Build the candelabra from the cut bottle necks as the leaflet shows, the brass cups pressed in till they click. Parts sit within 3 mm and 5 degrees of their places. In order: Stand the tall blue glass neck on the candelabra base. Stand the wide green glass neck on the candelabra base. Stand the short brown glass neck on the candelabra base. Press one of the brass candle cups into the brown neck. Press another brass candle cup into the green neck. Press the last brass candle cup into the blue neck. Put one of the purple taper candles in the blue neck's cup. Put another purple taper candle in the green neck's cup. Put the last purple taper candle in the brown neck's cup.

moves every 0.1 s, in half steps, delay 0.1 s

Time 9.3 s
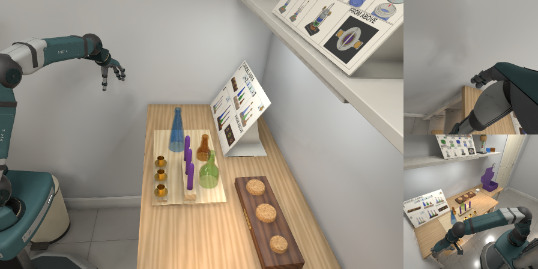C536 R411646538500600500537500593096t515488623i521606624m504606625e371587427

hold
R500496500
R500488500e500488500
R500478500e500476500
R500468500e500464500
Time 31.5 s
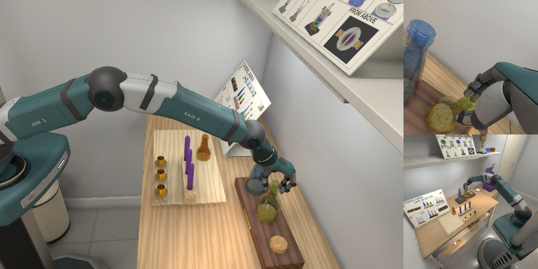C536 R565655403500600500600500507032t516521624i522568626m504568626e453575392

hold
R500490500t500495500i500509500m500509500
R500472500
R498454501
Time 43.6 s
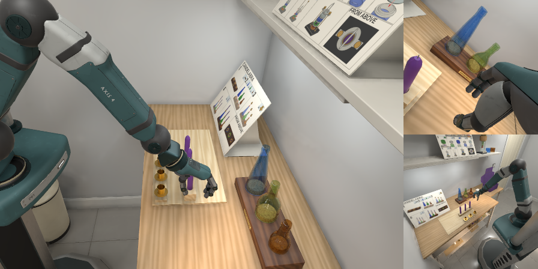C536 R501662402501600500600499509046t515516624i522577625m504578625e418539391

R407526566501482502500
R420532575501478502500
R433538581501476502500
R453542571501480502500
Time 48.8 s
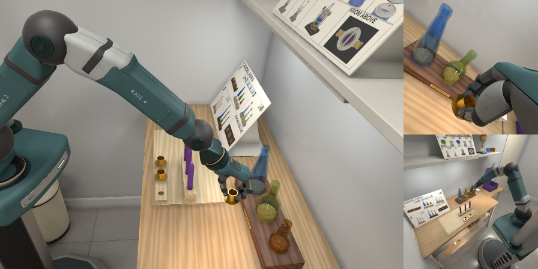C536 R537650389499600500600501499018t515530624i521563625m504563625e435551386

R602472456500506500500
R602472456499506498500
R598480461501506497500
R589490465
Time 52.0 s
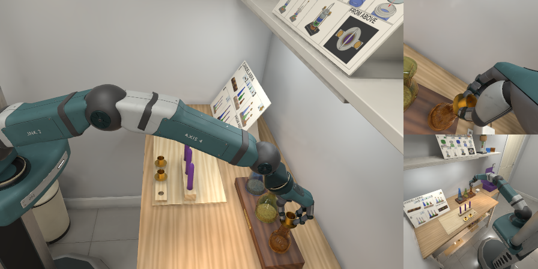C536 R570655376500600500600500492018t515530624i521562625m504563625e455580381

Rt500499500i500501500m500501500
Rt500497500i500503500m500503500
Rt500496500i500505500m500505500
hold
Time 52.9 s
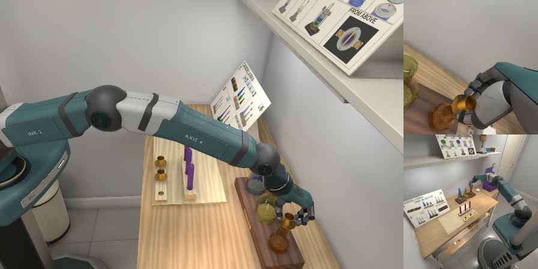C536 R570655376500600500600500492033t514522624i522570625m503571625e455580381

R486456504m501504500
R471458511
R445468521500498500500t501499500
R421482532500496500500
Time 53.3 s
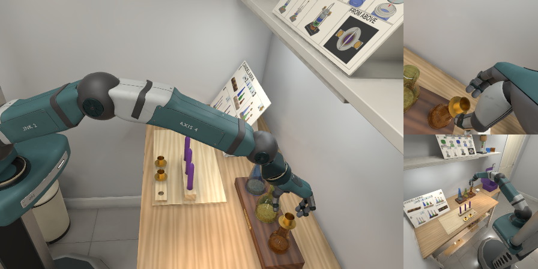C536 R566646377501600500600499492045t514517624i522577625m504577625e452574382

R405494537499494503500
R400502540499494503500
R400508540501494502500
R399510543501494502500
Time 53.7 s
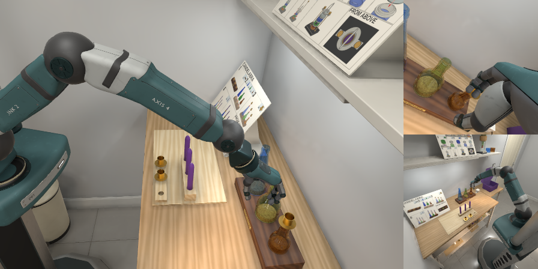C536 R544646386501600500600499497045t515517624i522577625m504577625e436552385

R399512543499492503500
R400514545499492503500
R400514545501492502500
R400514545501492502500
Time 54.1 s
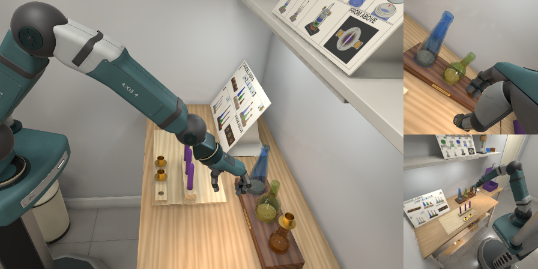C536 R525648393501600500600499502045t515517624i522577625m504577625e427544388

R400514545499490503500
R403516545499488503500
R404518550501488502500
R405520551501486502500
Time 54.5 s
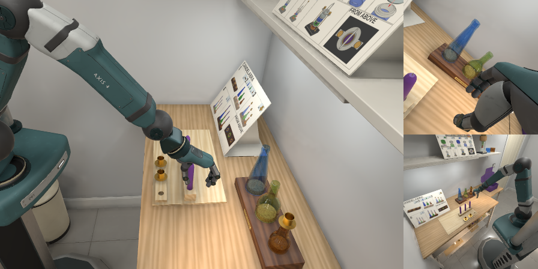C536 R504651402500600500600500509045t515517624i522577625m504577625e415537390

R409524558501484502500
R416528565501482502500
R427532575501478502500
R438538585501476502500
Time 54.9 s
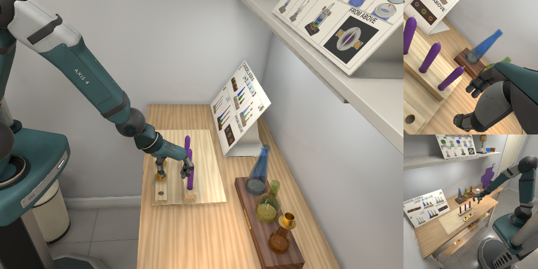C536 R484657416500600500597500523045t515517624i522577625m504577625e406533394

R452544592501474502500
R463548595501474502500
R474554593501476502500
R482556583502480499500
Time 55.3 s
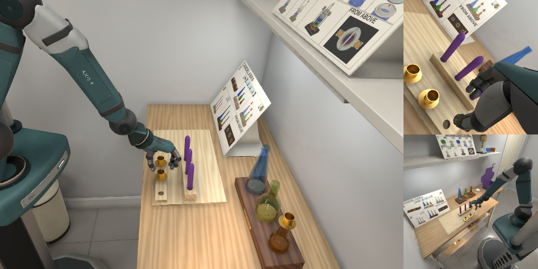C536 R476667434500600499592501540045t515517624i522577625m504577625e412537403

R488552560502486499500
R494540535
R496524517
hold
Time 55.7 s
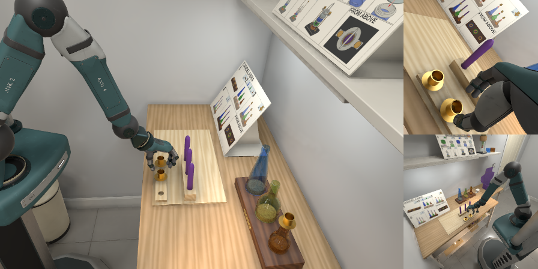C536 R475675442500600500589500546045t515517624i522577625m504577625e418542408

R499500503500500500500
hold
hold
R500520500i500501500
R500538500t500505500i499498500m500499500
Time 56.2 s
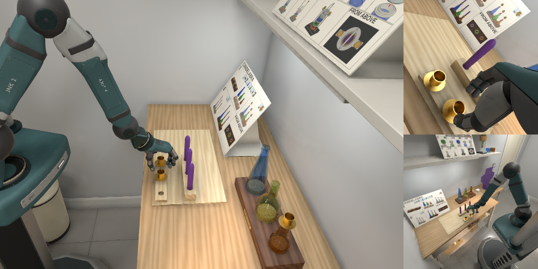C536 R474676442500600500589500546045t515517624i522577625m504577625e419542409

R500544500i500496500m500495500
R500534500
R497518499i500499500m500499500
Rt500509498i500495499m500498499
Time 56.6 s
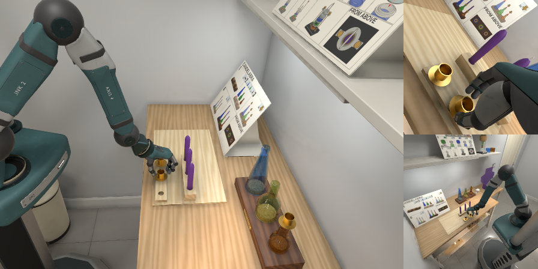C536 R474684442500600500589500546037t515521624i521573625m504573625e426548413

Rt500502500i500499500m500499500
R500500500t500506499i500496500m500496500
Rt500501501i500498501m500496501
Rm500496500
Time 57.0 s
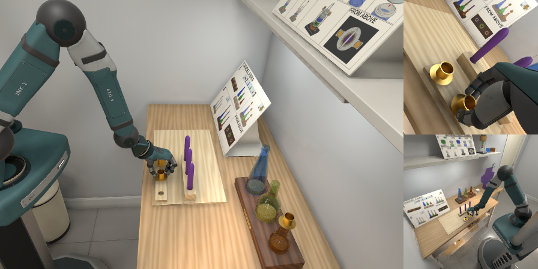C536 R474684442500600500589500546029t515526623i521570625m504571625e426548413

Rt500501501i500497501m500495500
Rt500503500i500496500m500495500
Rt500504500i500495500m500495500
Rt500504500i500494500m500495500
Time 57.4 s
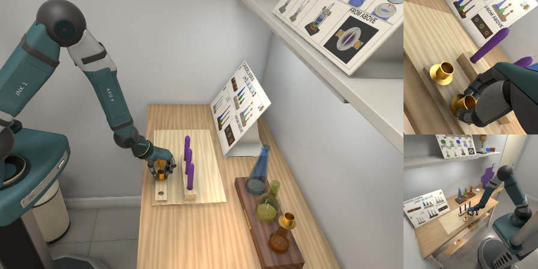C536 R474684442500600500589500546023t516528624i521566626m504565625e426548413

Rt499499500i500495500m499500500
Rt500502499i500499499m500499499
Rt500510497i500496498m500497498
Rt502517495i499492497m500495498
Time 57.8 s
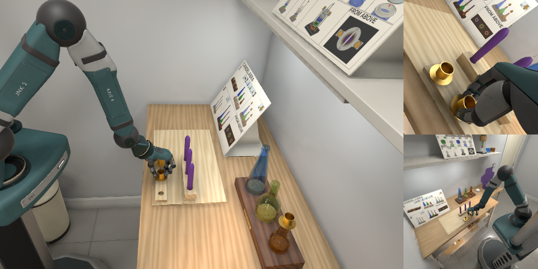C536 R474684442500600500589500546021t515527625i521563626m504564625e426548413

Rt501514497i499493498
Rt501512497i499492498
hold
hold
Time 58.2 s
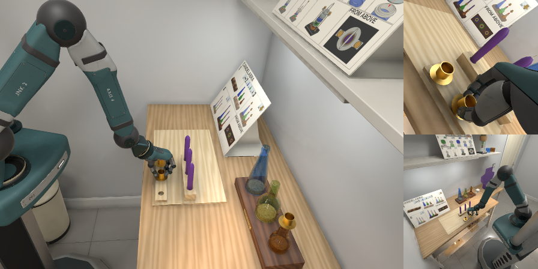C536 R474684442500600500589500546018t516530624i521563625m504563625e426548413

R500480500
R500458500
R501440497
R507430496
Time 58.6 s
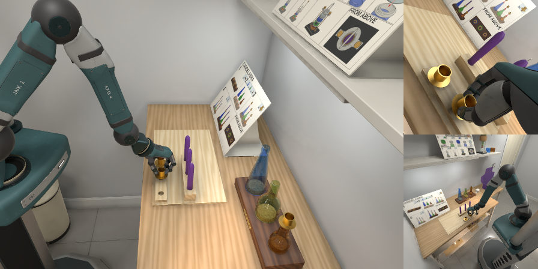C536 R474679442500600500589500546018t515530624i521563625m504563625e420543410

R520416490500504500500
R532406484500508500500
R545404478500510500500
R553408476500510500500
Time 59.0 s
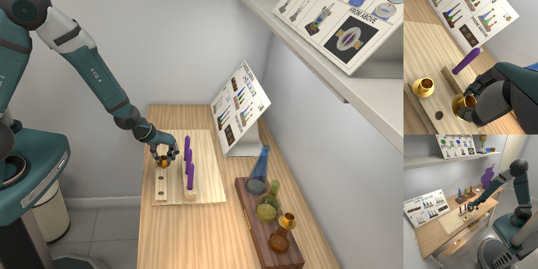C536 R478663440500600500590500543018t515530624i521563625m504563625e411536404

R564414471500512500500
R572422468500514500500
R582434464498514501500
R590444462498514501500
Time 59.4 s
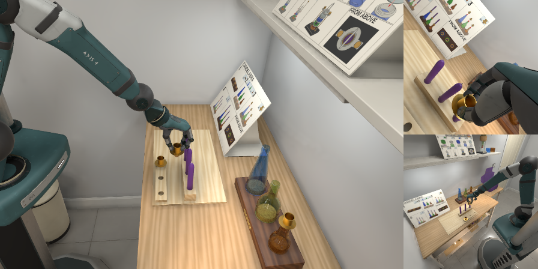C536 R493643434500600500594500534018t515530624i521563625m504563625e405533397

R595456459500514500500
R598466456499514498500t501512496m501495498
R600474455499512498500t501513496i500491497
R602482456499512498500t501515496i500490497m501494498
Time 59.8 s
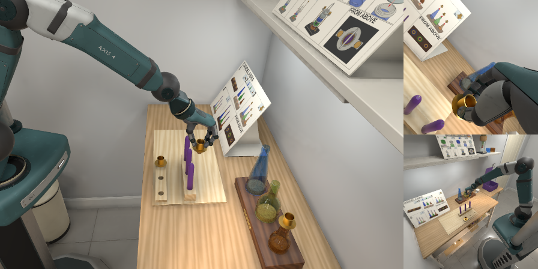C536 R512635426499600500597501525018t516530624i521563625m504563625e414537397

R601488454499512498500t501517495i499489496m500493498
R601492454501512497500
R601496454501512497500
R601498454499510498500
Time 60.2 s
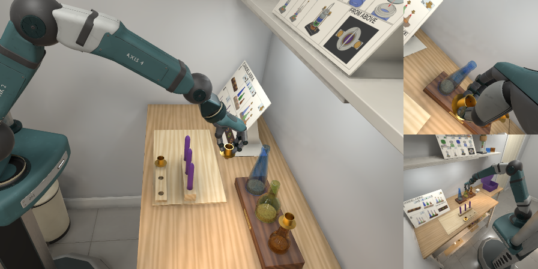C536 R534632418499600500599501516018t515530624i521563625m504563625e428545396

R603498453499510498500
R601498454501510497500
R596504458501508497500
R586514464499506498500
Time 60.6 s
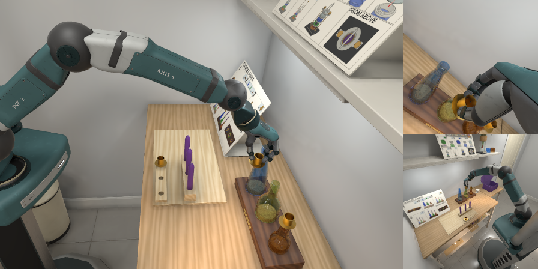C536 R555632408499600500600501509018t515530624i521563625m503563625e443560393

R559524474499504498500
R532528487
R511518495501502497500
R503506498
